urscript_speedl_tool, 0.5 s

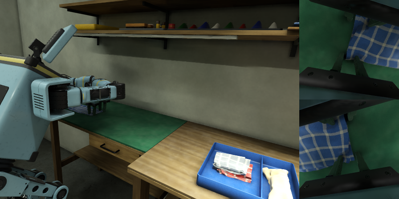R -403 499 1344, -3 100 6, 86 5 -50, 39. L -348 500 1432, -6 100 0, -86 -5 50, 32. Base. Camera 513, 1 27 96, 100 -5 0

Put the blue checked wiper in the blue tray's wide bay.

speedl(in_tool([0.001, -0.004, 0.001, 0.05, 0.00, 0.00]), a=5) # right
rq_move(170) # right
speedl(in_tool([0.001, 0.005, 0.001, -0.01, -0.01, 0.00]), a=5) # left
rq_move(187) # left
set_base([0.000, 0.000, 0.000])
